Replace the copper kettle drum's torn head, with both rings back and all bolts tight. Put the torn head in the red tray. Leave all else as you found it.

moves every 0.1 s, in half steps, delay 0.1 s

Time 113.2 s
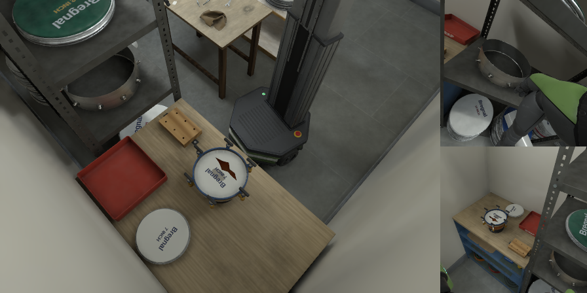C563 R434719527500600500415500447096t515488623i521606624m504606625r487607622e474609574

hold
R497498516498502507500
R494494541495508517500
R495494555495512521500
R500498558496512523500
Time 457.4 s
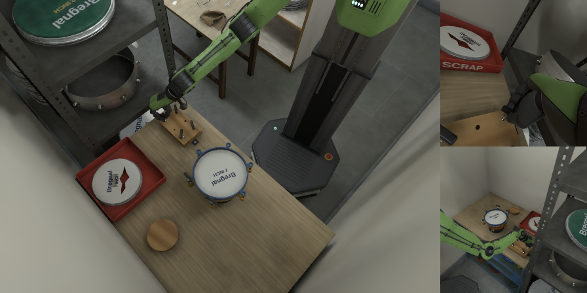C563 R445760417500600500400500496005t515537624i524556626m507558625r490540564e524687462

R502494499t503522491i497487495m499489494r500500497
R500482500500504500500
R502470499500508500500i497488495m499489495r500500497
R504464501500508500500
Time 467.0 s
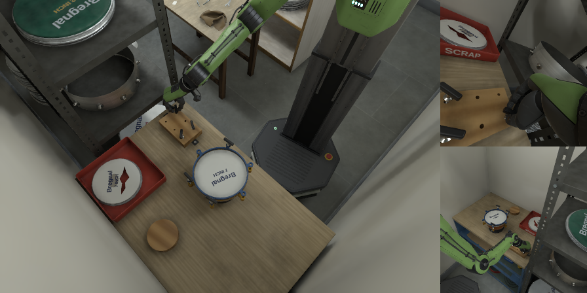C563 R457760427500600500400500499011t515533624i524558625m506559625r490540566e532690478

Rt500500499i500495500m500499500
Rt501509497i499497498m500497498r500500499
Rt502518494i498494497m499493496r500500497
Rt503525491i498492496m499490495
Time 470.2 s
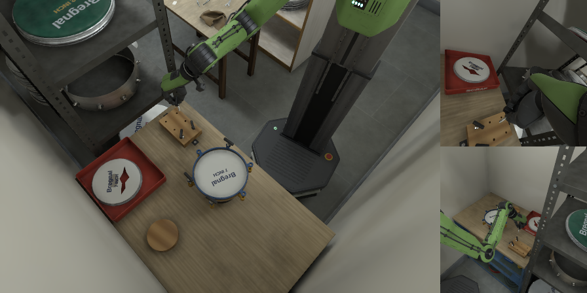C563 R465715404501600500400501502004t515536624i524556625m507556625r490542556e525687466

R514498474499482503500
R505500490
R501500497500498500500
hold
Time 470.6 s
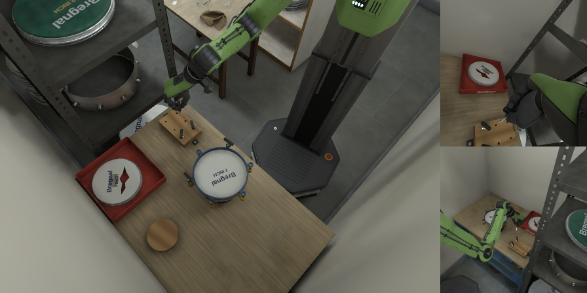C563 R467714399500600500400500491004t515536624i524556625m507556625r490542556e527689464

hold
B500500501
B500500511
B500500528
R501500497 B500500545
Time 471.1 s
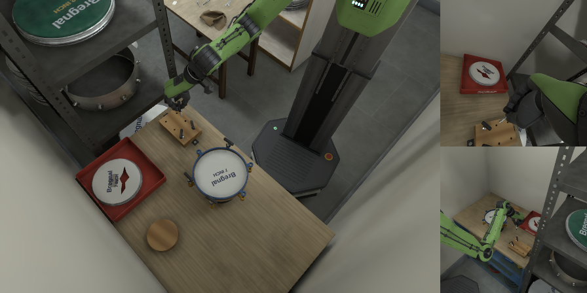C563 R468714398500600500401500489004t515536624i524556625m507556625r490542556e527689463

B500500555
B500500557
B500500549
B500500532
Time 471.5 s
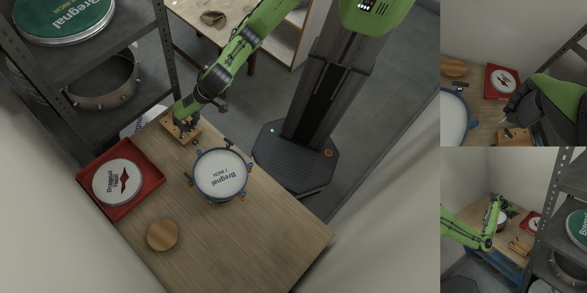C563 R478715375500600500403500475004t515536624i524556625m507556625r490542556e527689449

B500500513
R499500504
R499500503
hold
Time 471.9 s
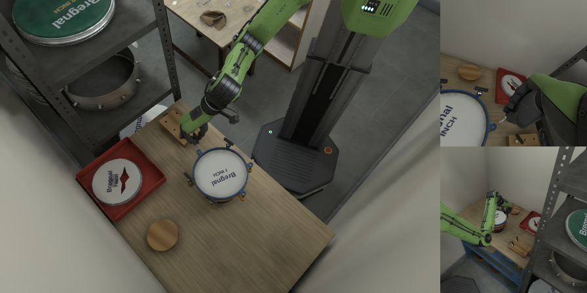C563 R483714367500600500405500469004t515536624i524556625m507556625r490542556e527689443

hold
R502504499
R503528501497500499500
R503548503495500498500
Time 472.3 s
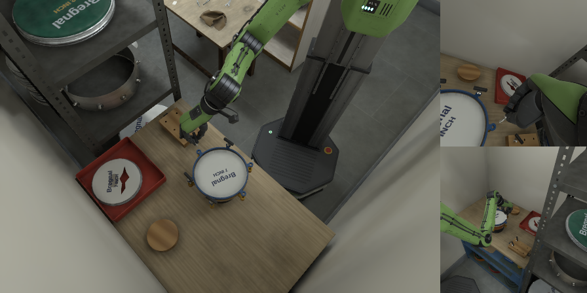C563 R483715367500600500405500469004t515536624i524556625m507556625r490542556e527689444

R503538503
hold
R502500499500500500500
hold
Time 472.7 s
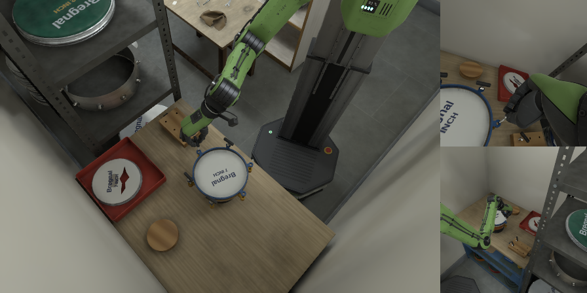C563 R483722368501600498405500469004t515536624i524556625m507556625r490542556e529690446

R500500500
R500506500500498500500
R502514499
R502520499500496500500
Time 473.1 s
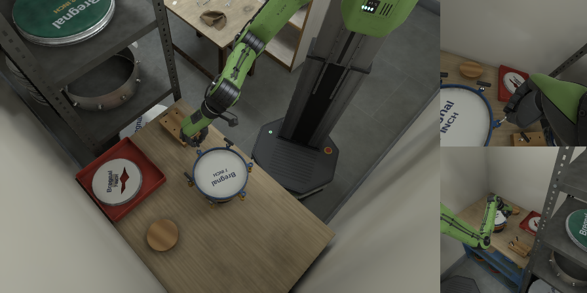C563 R483722368501600498405500469004t515536624i524556625m507556625r490542556e529690446

R501518497500496500500
R500512500
hold
hold
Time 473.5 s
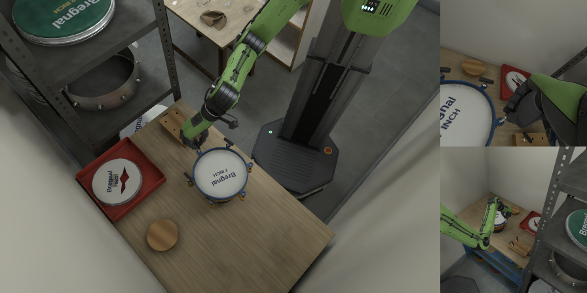C563 R483726368502600498406501466004t515536624i524556625m507556625r490542556e530691447

hold
R502512499500498500500
R502526499500494500500
R500532500500494500500
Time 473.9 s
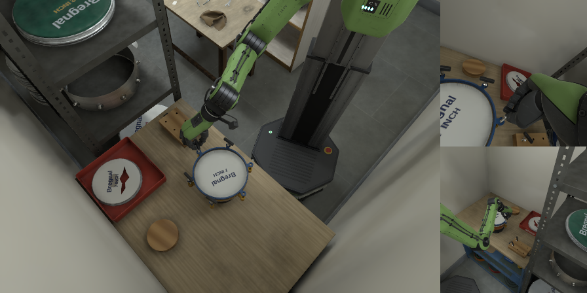C563 R483728368502600498406501465004t515536624i524556625m507556625r490542556e530691447

R501530502500494500500
R501524502
R500520500500496500500
hold
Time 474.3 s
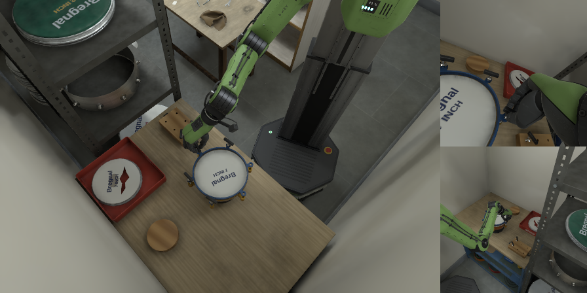C563 R483733368502600498407501462004t515536624i524556625m507556625r490542556e532692448

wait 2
Rt502516494i498492496m499493496r500501500
Rt500506498i499497499m500498499r500501500
Rt500499500i500501500m500501500r500499500
Rt500498500i500502500m500502500r500499500
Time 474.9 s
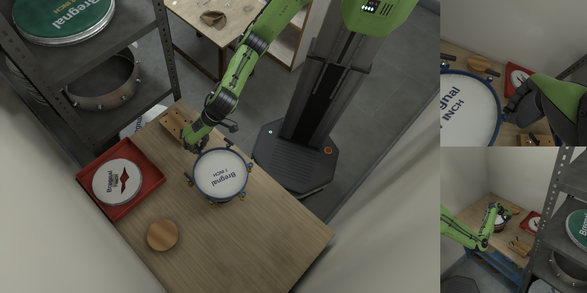C563 R484734368502600498408501461005t516535624i524555625m507556625r490543556e532692448

Rt500497500i500503500m500503500
Rt500497500i500504500m500504500
R500500500t500494500i500508500m500507500r500499505
Rt500496500r500499506
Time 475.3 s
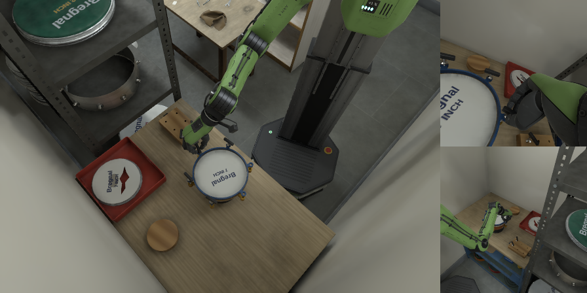C563 R483734368502600498408501461012t516532624i524559625m507559625r490542556e532692448

Rr500500507
Rr500499505
R500494500t499500500m499501501r500499504
R500464500501502502500
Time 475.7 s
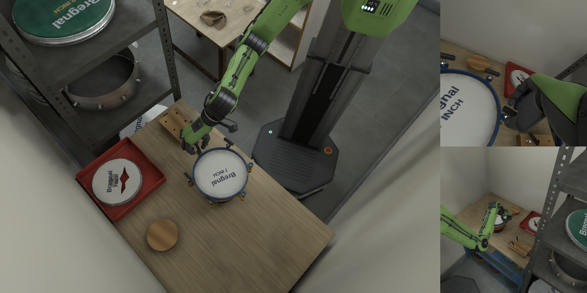C563 R483734368502600498408501461022t516528624i524565625m507565625r490541563e532692448

R497436503503508503500
R483446523503518501500
R469480543502528499500
R459522556502530499500
